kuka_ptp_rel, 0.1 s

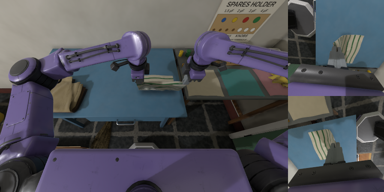R joints 127 58 64 123 -46 -99 1, 436 -207 1026, 12 0 -99, -99 1 -12, 3. L joints 94 26 99 108 -48 -121 33, 437 23 1027, 11 -1 -99, 99 0 11, 3. Torso joints 738. Base. Head 0 60. Camera 117 0 1437, 50 0 -87, 0 -100 0

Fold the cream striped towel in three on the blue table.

R: PTP_REL {A1 -1.21, A2 0.99, A3 0.31, A4 1.80, A5 -0.61, A6 -0.17, A7 1.16}
R: GRIP(4.6)
L: PTP_REL {A1 -0.60, A2 0.42, A3 -0.62, A4 1.71, A5 -0.28, A6 0.88, A7 0.98}
L: GRIP(0.6)
